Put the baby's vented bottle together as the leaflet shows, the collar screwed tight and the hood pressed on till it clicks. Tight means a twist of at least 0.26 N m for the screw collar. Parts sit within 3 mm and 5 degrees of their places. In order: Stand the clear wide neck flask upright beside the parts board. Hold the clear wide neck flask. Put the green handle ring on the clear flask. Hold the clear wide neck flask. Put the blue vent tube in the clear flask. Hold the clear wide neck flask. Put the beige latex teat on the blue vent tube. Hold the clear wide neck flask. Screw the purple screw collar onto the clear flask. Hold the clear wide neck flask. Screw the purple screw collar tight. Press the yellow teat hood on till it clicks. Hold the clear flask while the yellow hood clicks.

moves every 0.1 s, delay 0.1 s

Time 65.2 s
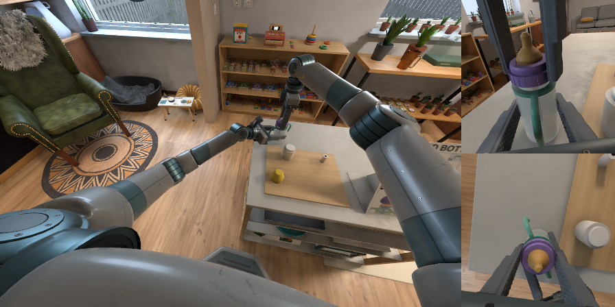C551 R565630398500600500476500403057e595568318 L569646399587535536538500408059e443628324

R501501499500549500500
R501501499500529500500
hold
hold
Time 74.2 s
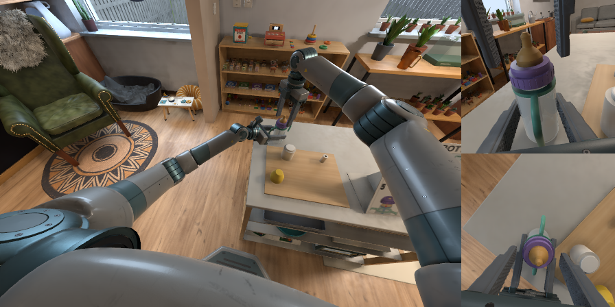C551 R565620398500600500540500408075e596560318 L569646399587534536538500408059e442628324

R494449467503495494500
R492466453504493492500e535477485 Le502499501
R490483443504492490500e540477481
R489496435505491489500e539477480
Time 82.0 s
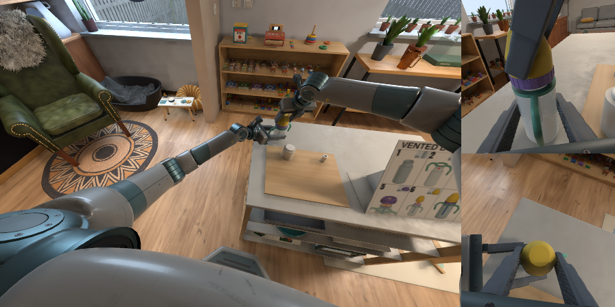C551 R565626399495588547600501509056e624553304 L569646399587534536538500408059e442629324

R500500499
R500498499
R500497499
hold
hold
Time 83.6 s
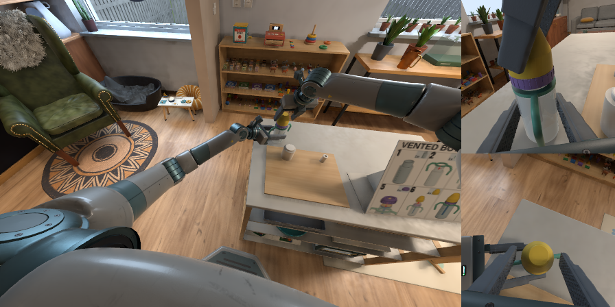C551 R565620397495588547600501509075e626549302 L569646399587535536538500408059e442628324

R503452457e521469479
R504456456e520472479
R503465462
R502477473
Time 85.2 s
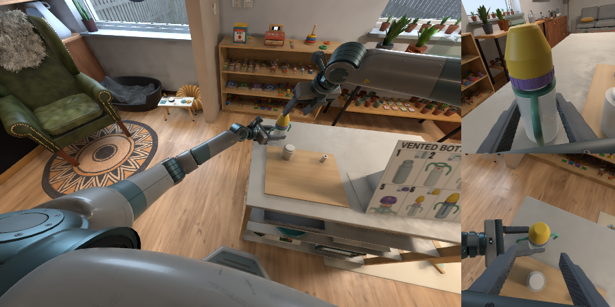C551 R567601380495588547600501509075e635538293 L569647399587535536538500408059e442628324

hold
hold
L499499498500500500529
hold
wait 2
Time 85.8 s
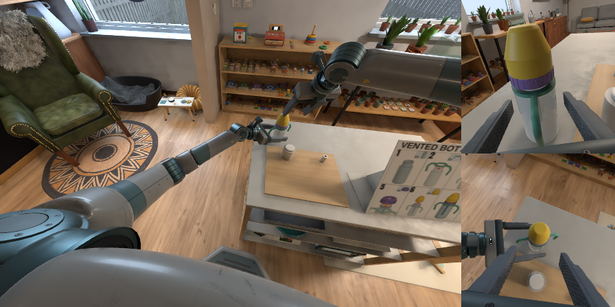C551 R567601380495588547600501509075e635538293 L569647399587535536538500408088e442629324

L496497498
L489494495
L478490491
L467486486
L459483482
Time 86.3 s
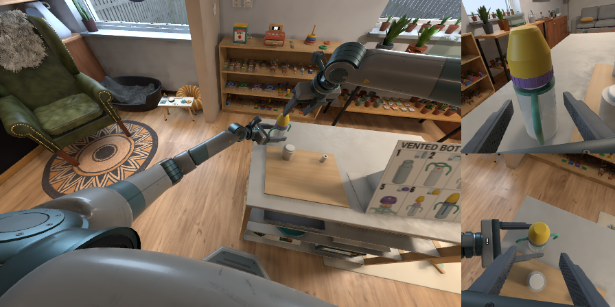C551 R567601380495588547600501509075e635538293 L566645398587535536538500408088e439629323

L453480480
L456481480
L463484483
L475489488
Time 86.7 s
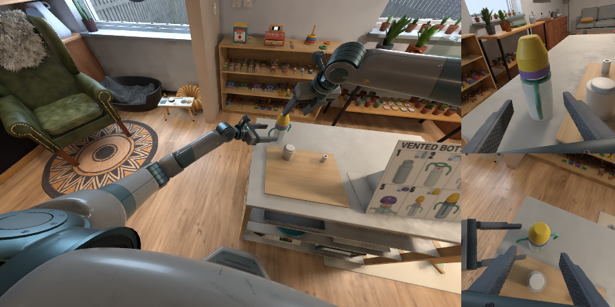C551 R567601380495588547600501509075e635538293 L551639392586535536539500408088e423630319

hold
hold
hold
hold
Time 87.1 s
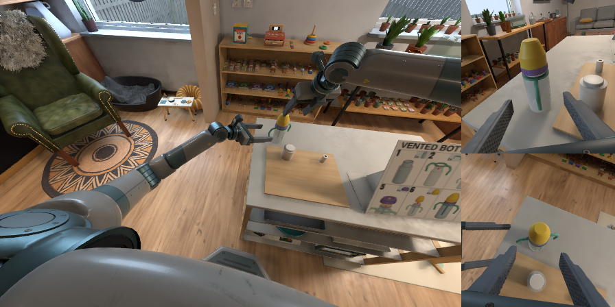C551 R567601380495588547600501509075e635538293 L546638390587535536538500408088e419630318

hold
hold
hold
hold
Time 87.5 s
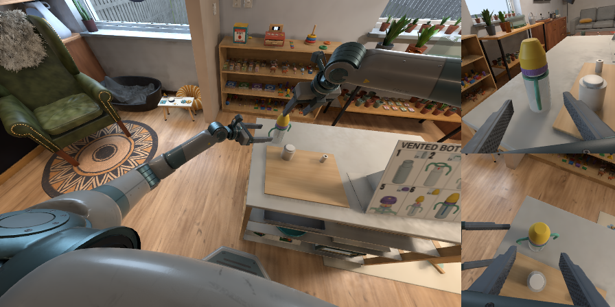C551 R567601380495588547600501509075e635538293 L546638390587535536538500408088e419630318

hold
hold
hold
hold
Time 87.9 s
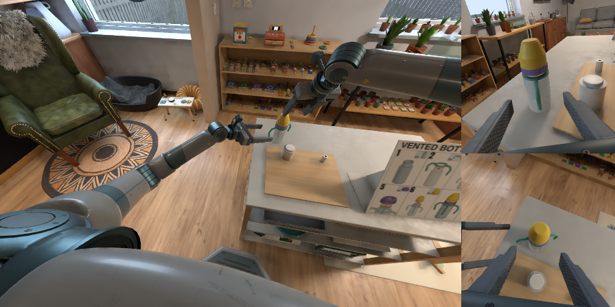C551 R567601380495588547600501509075e635538293 L546638390587535536538500408088e419630318

done
